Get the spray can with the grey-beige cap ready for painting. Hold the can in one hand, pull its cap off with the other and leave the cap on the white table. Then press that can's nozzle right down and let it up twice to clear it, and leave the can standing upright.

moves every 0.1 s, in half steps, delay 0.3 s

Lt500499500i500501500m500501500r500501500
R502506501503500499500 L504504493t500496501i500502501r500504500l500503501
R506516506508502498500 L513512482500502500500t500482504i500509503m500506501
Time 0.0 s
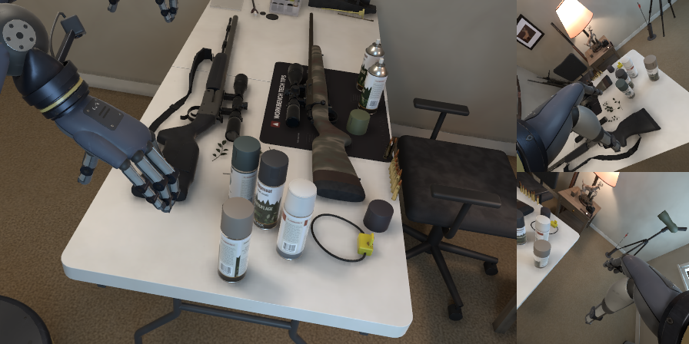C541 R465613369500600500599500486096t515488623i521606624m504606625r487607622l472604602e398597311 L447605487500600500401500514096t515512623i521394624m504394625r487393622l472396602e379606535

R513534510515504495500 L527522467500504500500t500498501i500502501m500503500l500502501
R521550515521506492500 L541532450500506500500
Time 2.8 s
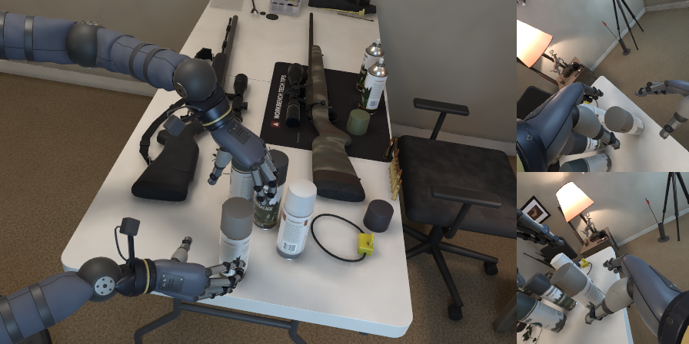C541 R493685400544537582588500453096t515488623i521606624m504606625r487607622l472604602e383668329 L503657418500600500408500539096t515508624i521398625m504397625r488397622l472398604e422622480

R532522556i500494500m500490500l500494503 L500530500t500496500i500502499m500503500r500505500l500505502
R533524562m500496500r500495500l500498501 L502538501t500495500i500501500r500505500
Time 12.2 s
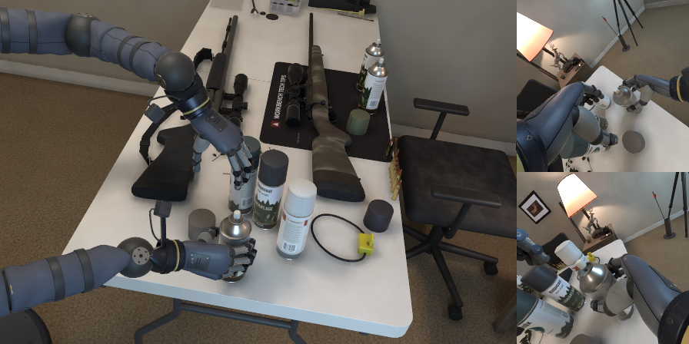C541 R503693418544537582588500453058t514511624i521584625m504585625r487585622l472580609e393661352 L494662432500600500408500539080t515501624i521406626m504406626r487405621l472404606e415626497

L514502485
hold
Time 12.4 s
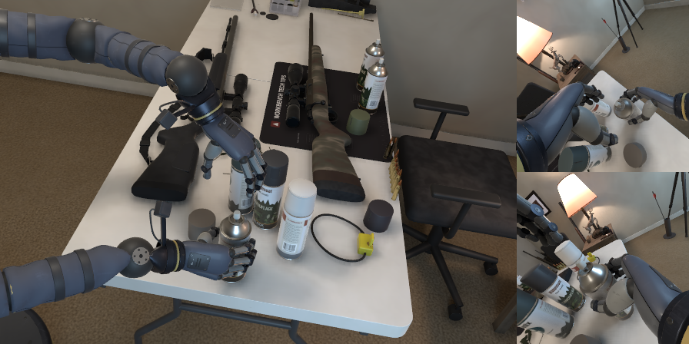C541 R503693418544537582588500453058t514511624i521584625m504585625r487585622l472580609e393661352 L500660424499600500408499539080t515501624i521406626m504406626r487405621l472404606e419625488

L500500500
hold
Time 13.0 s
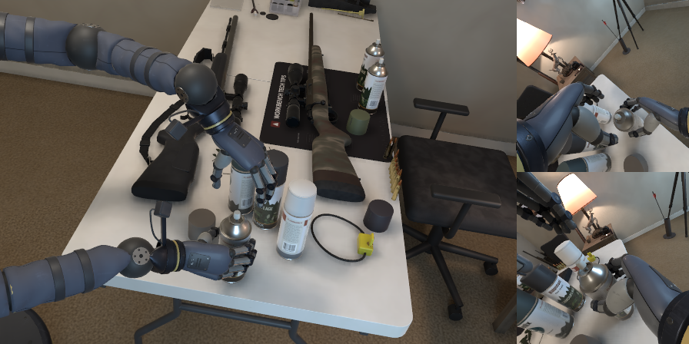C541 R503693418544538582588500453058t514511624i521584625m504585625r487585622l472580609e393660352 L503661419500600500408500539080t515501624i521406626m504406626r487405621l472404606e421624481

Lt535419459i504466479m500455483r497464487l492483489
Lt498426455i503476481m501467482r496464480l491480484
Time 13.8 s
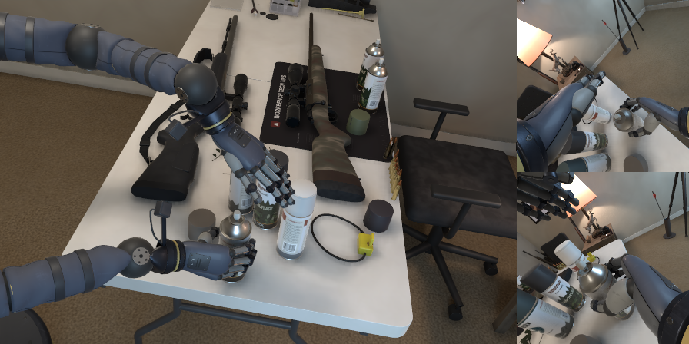C541 R503693418544538582588500453058t514511624i521584625m504585625r487585622l472580609e393660352 L503661419500600500408500539028t559398575i526358599m504352607r483361603l461379588e421624481

Lt470543496i500553500m503553455r505567452l515569468
Lt477531493m502516470r503526458l518534460
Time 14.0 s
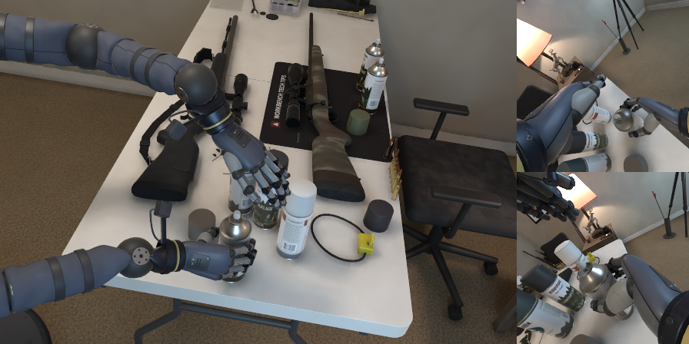C541 R503693418544538582588500453058t514511624i521584625m504585625r487585622l472580609e393660352 L503661419500600500408500539007t555405583i519384619m504383623r484376613l461384592e421624481

Lt485518494i500504499m500503489l507505475
Lt492507497i499498501m500502493r500501493l501501492
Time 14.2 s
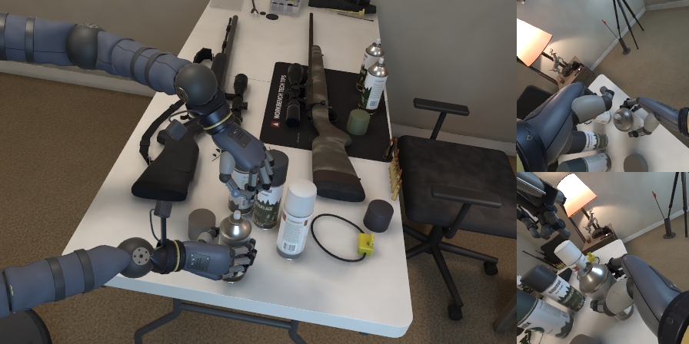C541 R503693418544538582588500453058t515511624i521584625m504585625r487585622l472580609e393660352 L503661420500600500408500539000t542430588i516437628m505450598r488450599l463447597e421624481

L500502500t494502497m500500495r500499495l501500495
L500512500t499501498i500502499m500500496l500500497e498500503
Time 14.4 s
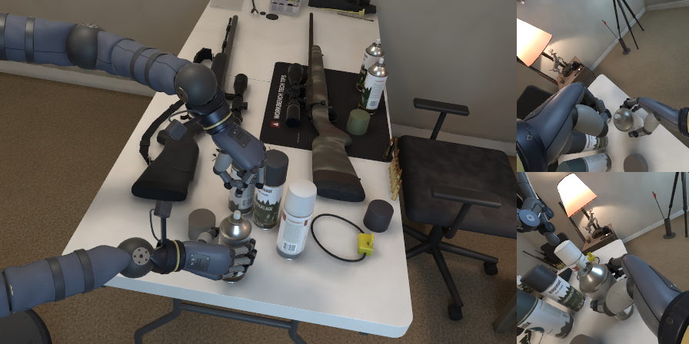C541 R503693418544538582588500453058t515511624i521584625m504585625r487585622l472580609e393660352 L503661420500600500408500539000t530451584i518454624m506456581r490460572l478461567e421624481

L500524500t499501499e498504503
L500530500t499500499
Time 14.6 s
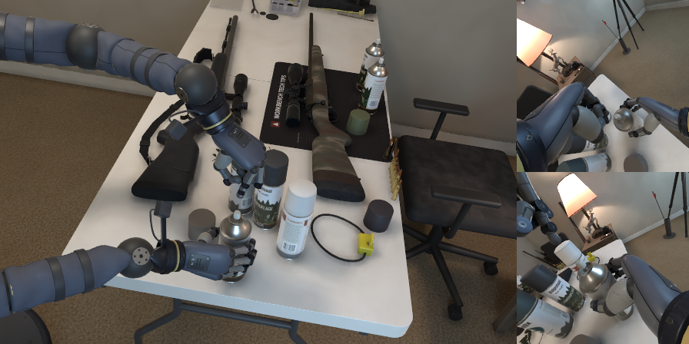C541 R503693418544538582588500453058t515511624i521584625m504585625r487585622l472580609e393660352 L503661420500600500408500539000t523455582i517450625m506457577r490460568l478461562e421624481

L500532500
L500530500
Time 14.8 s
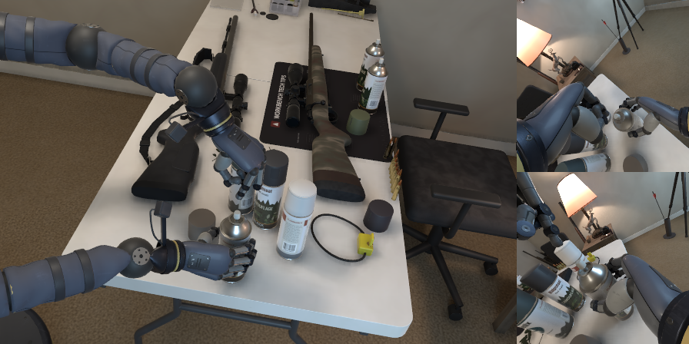C541 R503693418544538582588500453058t515511624i521584625m504585625r487585622l472580609e393660352 L503662419500600500408500539000t522456581i517452624m506456575r490459566l478461560e421624482

L500524500
L500520500
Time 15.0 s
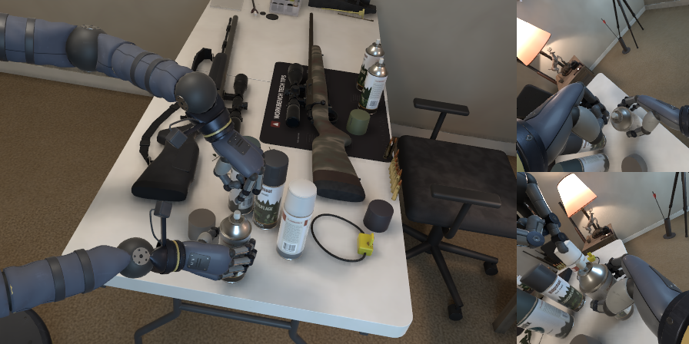C541 R503693418544538582588500453058t515511624i521584625m504585625r487585622l472580609e393660352 L503666419500600500408500539000t521456581i517452624m506456574r490459566l478461560e421625482

L498520499
L498524499i499497501
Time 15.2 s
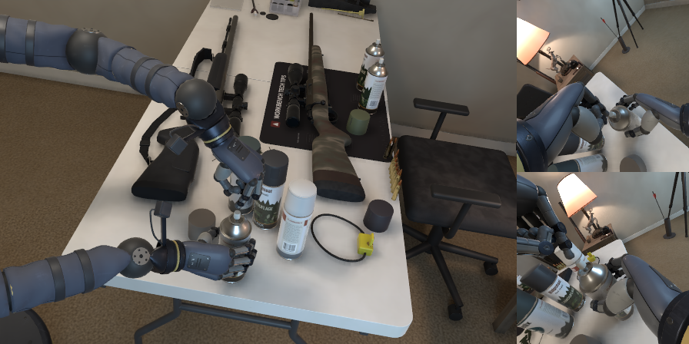C541 R503693418544538582588500453058t515511624i521584625m504585625r487585622l472580609e393660352 L503669420500600500408500539000t521456580i517452624m506456574r490459566l478461560e421627482

L497530501
L499526502i499496502
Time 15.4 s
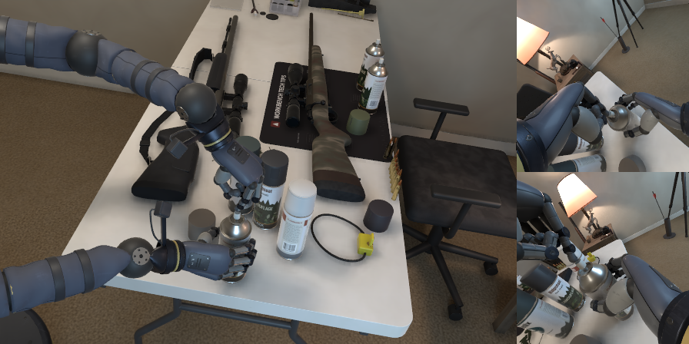C541 R503693418544538582588500453058t515511624i521584625m504585625r487585622l472580609e393660352 L504670419500600500408500539000t521456580i517453624m506456574r490459566l478461560e420628481

Li499496502
Rt503540489 Li499497501
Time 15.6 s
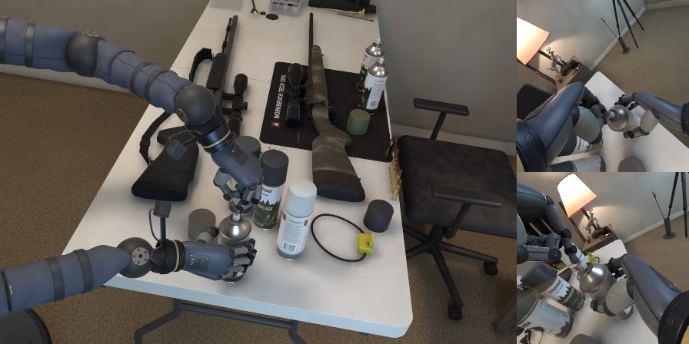C541 R503693418544538582588500453058t515511624i521584625m504585625r487585622l472580609e393660352 L504671419501600499408501539000t521456580i518454624m506456574r490459566l478461560e420629481

Li499496501
L497522501i499495502
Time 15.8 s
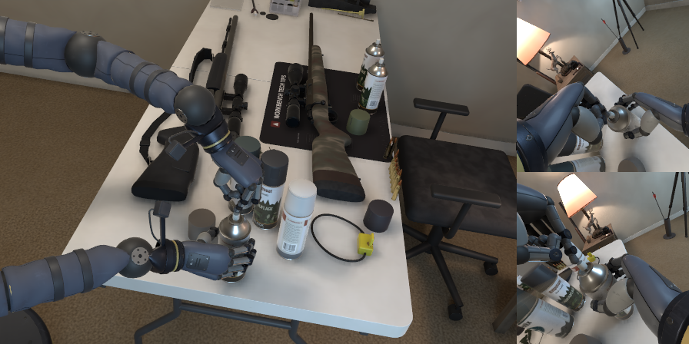C541 R503693418544538582588500453058t514511624i521584625m504585625r487585622l472580609e393660352 L504671419501600499408502539000t521456580i518455624m506456574r490459566l478461560e420629481

L496510502
L496498502
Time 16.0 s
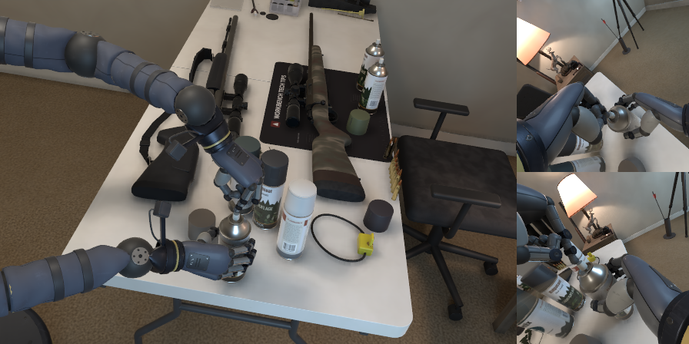C541 R503693418544537582588500453058t515511624i521584625m504585625r487585622l472580609e393660352 L504671419501600499408502539000t521456580i518455623m506456574r490459566l478461560e420629481

L499488502i499495501
L500484500i500497501
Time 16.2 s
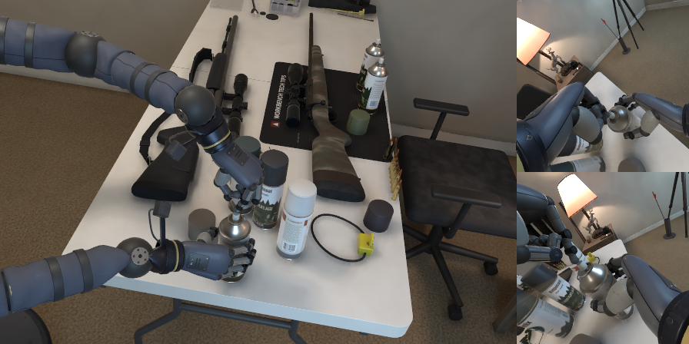C541 R503693418544538582588500453058t515511624i521584625m504585625r487585622l472580609e393661352 L504671419501600499408501539000t521456580i518455623m506456574r490459566l478461560e420629481

hold
L498498499i500501500
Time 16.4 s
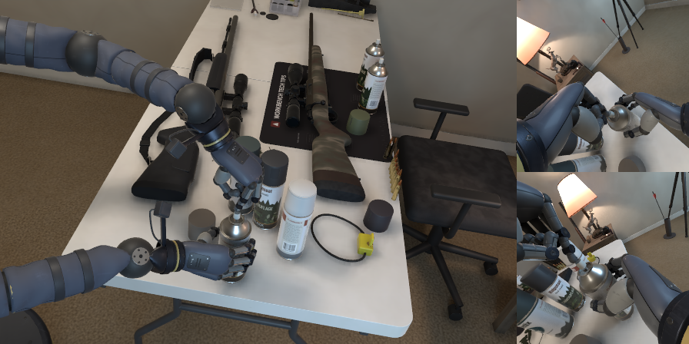C541 R503693418544537582588500453058t515511624i521584625m504585625r487585622l472580609e393661352 L503670420500600500408500539000t521456580i517452624m506456574r490459566l478461560e420629482

L500512500i500502499
L500522500i500502499
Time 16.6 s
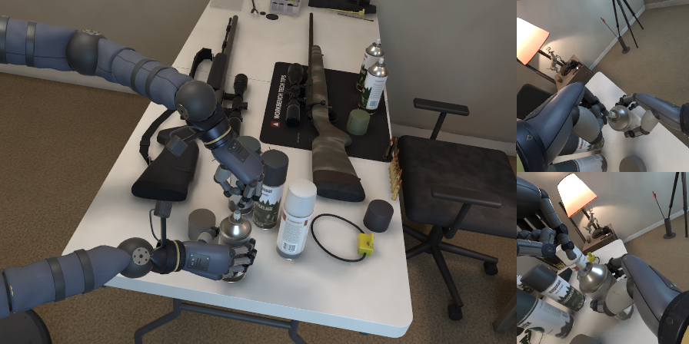C541 R503693418544538582588500453058t515511624i521584625m504585625r487585622l472580609e393661352 L504669419500600500408500539000t521456580i517450625m506456574r490459566l478461560e421628482

L500528500
L497530501
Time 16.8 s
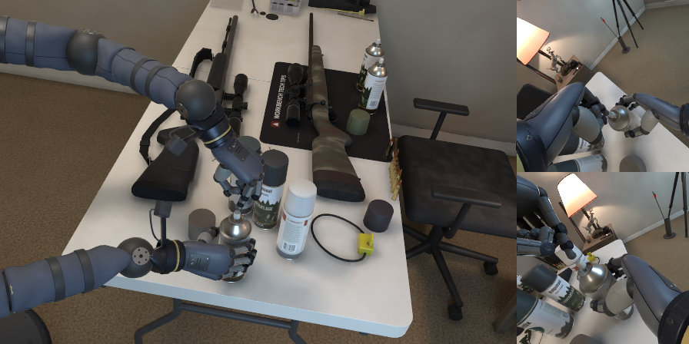C541 R503693418544538582588500453058t515511624i521584625m504585625r487585622l472580609e393661352 L503669419500600500408500539000t521456580i517450625m506456574r490459566l478461559e421628481

hold
Li500498501
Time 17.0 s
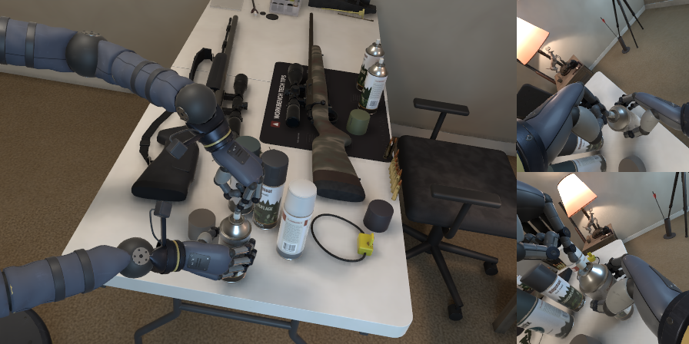C541 R503693418544538582588500453058t515511624i521584625m504585625r487585622l472580609e393660352 L504671419500600500408501539000t521456580i517453624m506456574r490459566l478461559e420629481

Rt504541489
hold
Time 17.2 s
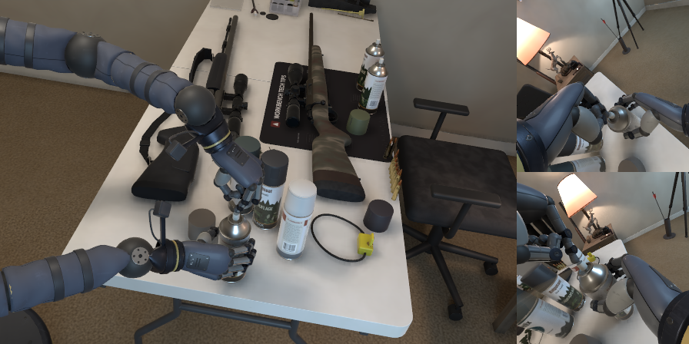C541 R503693418544538582588500453058t515511624i521584625m504585625r487585622l472580609e393660352 L504671419501600499408502539000t521456580i518454623m506456574r490459566l478461560e420629481

L496522502i500499501
L496512502
Rt503529494i499484498m500490498r500496500 L499500502i499498501
Rt501509500i500495500m500497500r500499500 L499488502i499496501
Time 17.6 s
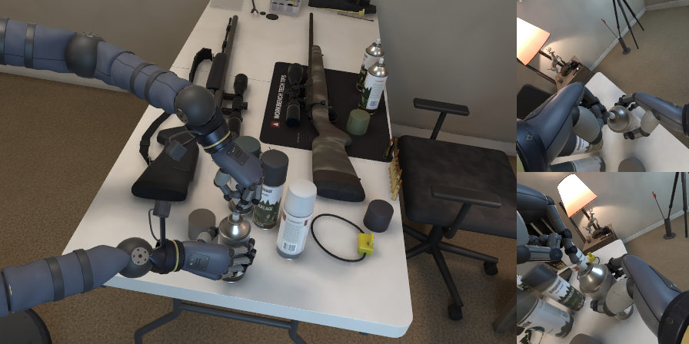C541 R503693418544537582588500453058t515511624i521584625m504585625r487585622l472580609e393661352 L504671419501600499408502539000t521456580i518455623m506456574r490459566l478461559e420629481

Rt500499500i500501500m500501500r500501500l500501500 L497478501i499496501
Rt499498500i500502500m500503500r500503500l500503500 L497464501e504476505
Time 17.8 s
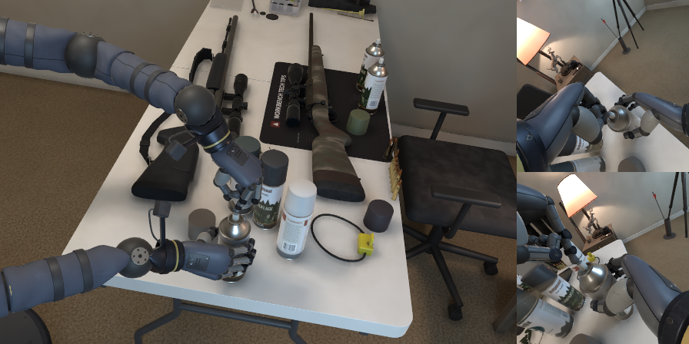C541 R503693418544537582588500453058t515511624i521584625m504585625r487585622l472580609e393661352 L503671419501600499408501539000t521456580i518454624m506456574r490459566l478461559e420629481

Rt500498500i500504500m500504500r500504500l500504500 L493454503i500501500
Rt500496500i500504500m500504500r500505500l500506500 L483440509i500503499
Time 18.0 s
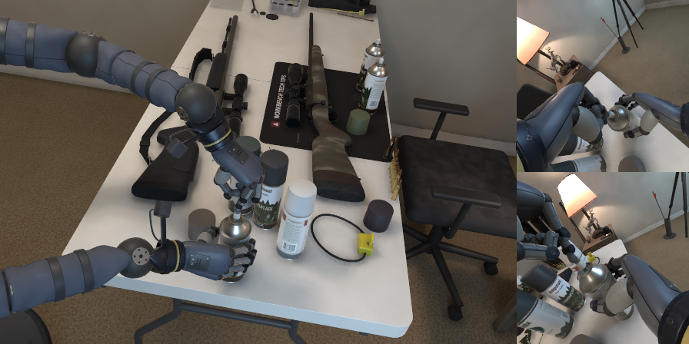C541 R503693418544537582588500453059t515510624i521584625m504585625r487585622l472580609e393661352 L503670419500600500408500539000t521456580i517453624m506456574r490459566l478461559e420629481

Rt500487499i500512500m500512500r500512500l500511498 L471432513i500502500
Rt500483499i500515500m500517500r500518500l500516496 L457432518
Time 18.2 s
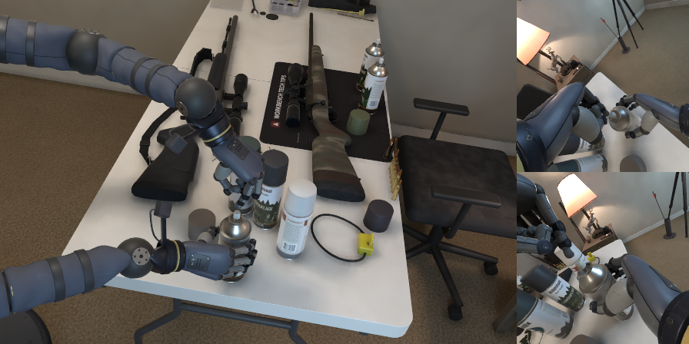C541 R503693418544537582588500453063t515508624i521586625m504587625r487586622l472581609e393661352 L503667419500600500408500539000t521456580i517451625m506456574r490459566l478461559e421627482

R497498498t500487499i500510500m500513499r500513500 L447444522
R495496492t500494500i500504500m500504500r500504499 L451458520
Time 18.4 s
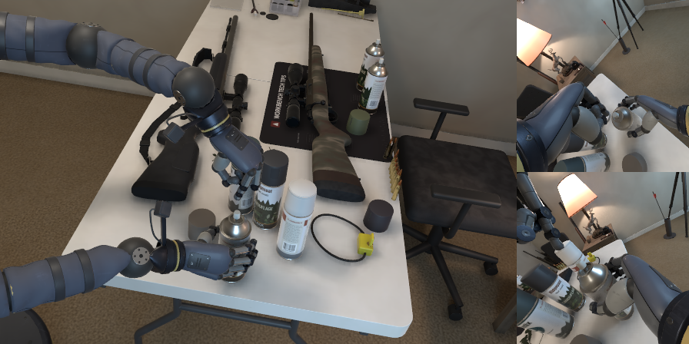C541 R503693418544537582588500453067t515507624i521588625m504589626r487589622l472584609e393661352 L502661420500600500408500539000t521456580i517452625m506456574r490459566l478461559e421624484

R492494482l500503498e499498467 L463474515
R484488467m500498500l500502499e497500442 L482488508
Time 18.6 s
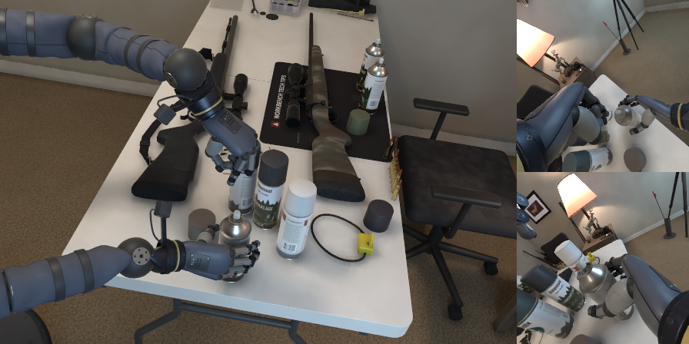C541 R503693418544537582588500453087t515497624i521598626m504599626r487599622l472593607e393661352 L497653422500600500408500539000t521456580i517453624m506456574r490459566l478461559e420621488

R478480454e491502425
R471476443l500499501e486502415
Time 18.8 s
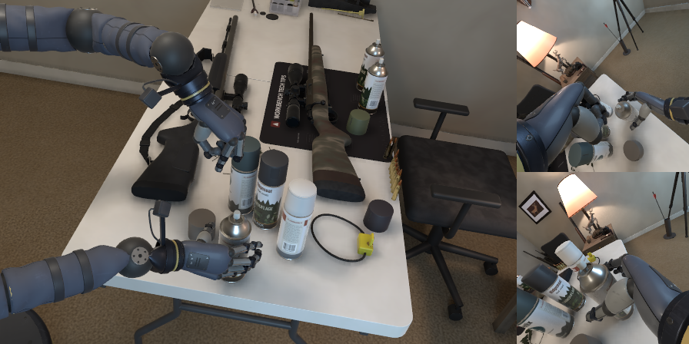C541 R503692418544538582588500453096t515490624i521601626m504604625r487605622l472599605e393661350 L492648424501600500408501539000t521456580i517454624m506456574r490459566l478461559e418620493

R465472437t500501500l500501500e481496410
R463470436
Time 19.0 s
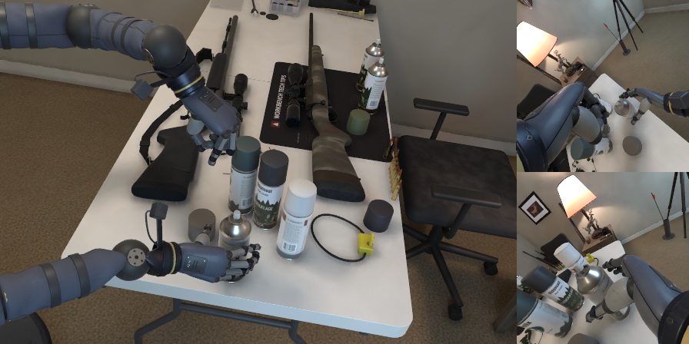C541 R501691415544538582588500453096t515490624i521602625m504603626r487603621l472601604e392661345 L490647426500600500408500539000t521456580i517454624m506456574r490459566l478461559e417620495

R466472443
R475480455l500501500
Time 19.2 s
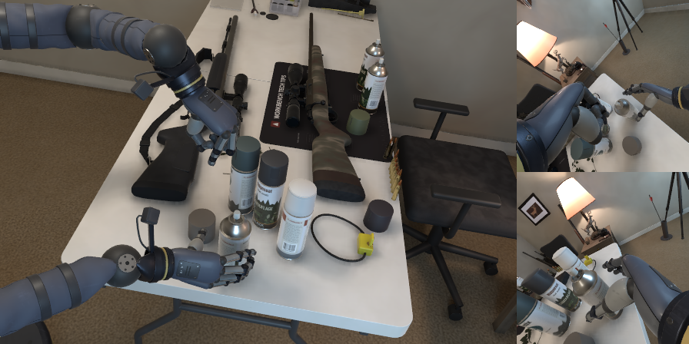C541 R499688409544538582588500452096t515491624i521602625m504602625r487603621l472601604e391661336 L490647425500600500408500539000t521456580i517454624m506456574r490459566l478461559e417620495

R485486470
R493494484
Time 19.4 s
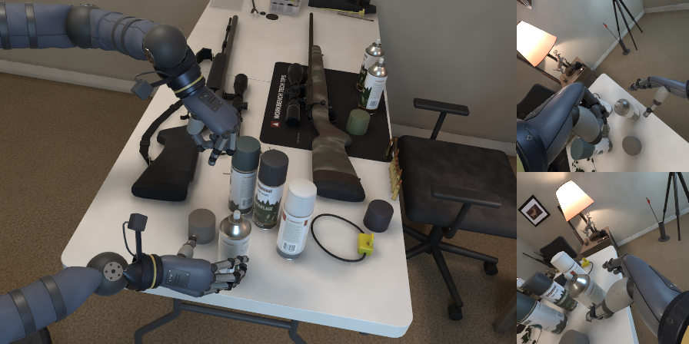C541 R494685402544538582588500452096t515492624i521602625m504602625r487603621l472601604e388661326 L490647425500600500408500539000t521456580i517454624m506456574r490459566l478461559e417620495

hold
hold
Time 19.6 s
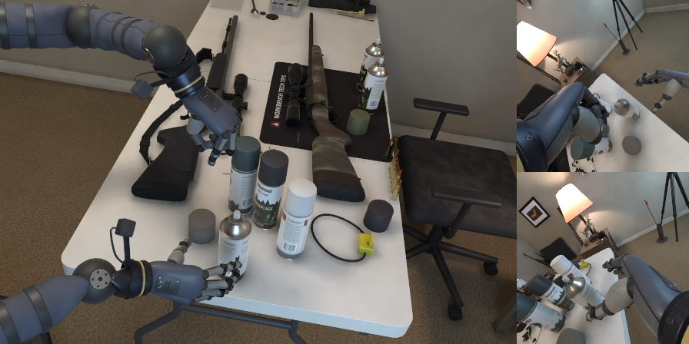C541 R492683396544538582588500453096t515492624i521602625m504602625r487603621l472601604e386660320 L490647425500600500408500539000t521456580i517454624m506456574r490459566l478461559e417620495

hold
hold
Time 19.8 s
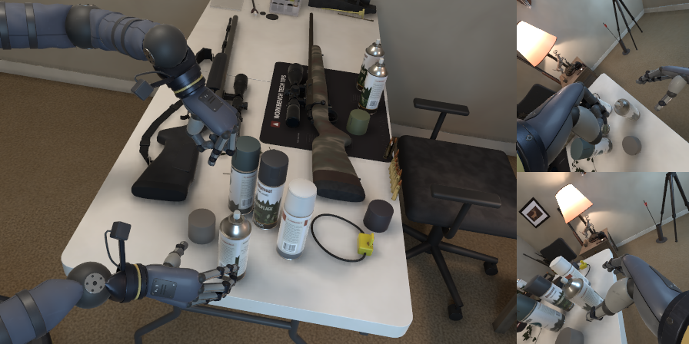C541 R491682394544538582588500453096t515492624i521602625m504602625r487603621l472602604e385659318 L490647425500600500408500539000t521456580i517454624m506456574r490459566l478461559e417620495

hold
hold
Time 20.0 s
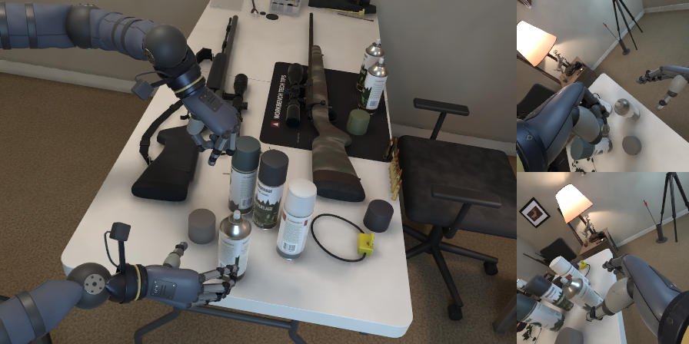C541 R491682394544538582588500453096t515492624i521602625m504602625r487603621l472602604e385659318 L490647425500600500408500539000t521456580i517454624m506456574r490459566l478461559e417620495

hold
hold
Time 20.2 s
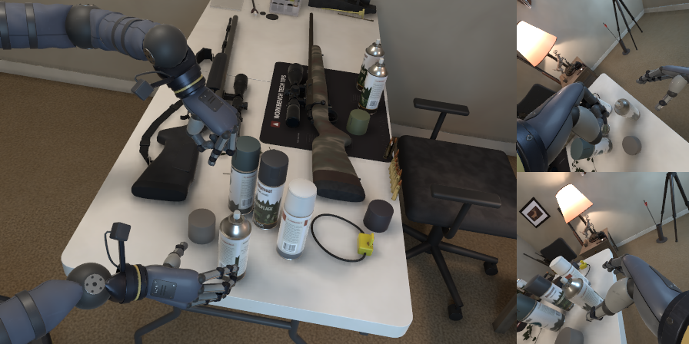C541 R491682394544537582588500453096t515492624i521602625m504602625r487603621l472602604e385659318 L490647425500600500408500539000t521456580i517454624m506456574r490459566l478461559e417620495

hold
hold
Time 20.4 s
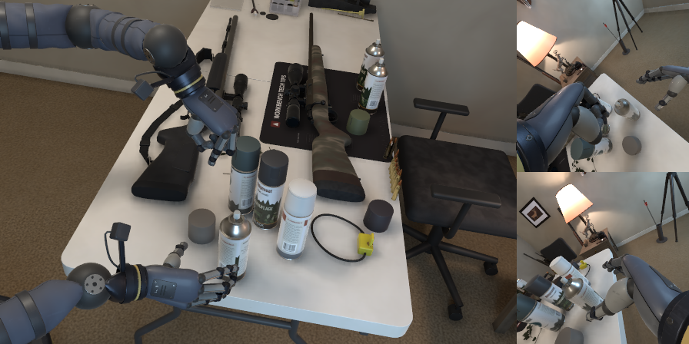C541 R491682394544537582588500453096t515492624i521602625m504602625r487603621l472602604e385659318 L490647425500600500408500539000t521456580i517454624m506456574r490459566l478461559e417620495

hold
hold
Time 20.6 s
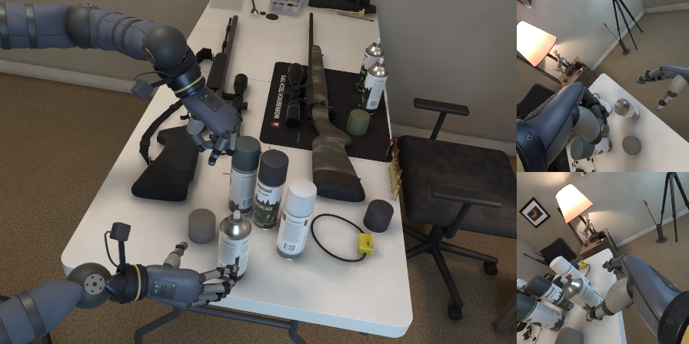C541 R491682394544537582588500453096t515492624i521602625m504602625r487603621l472602604e385659318 L490647425500600500408500539000t521456580i517454624m506456574r490459566l478461559e417620495

done
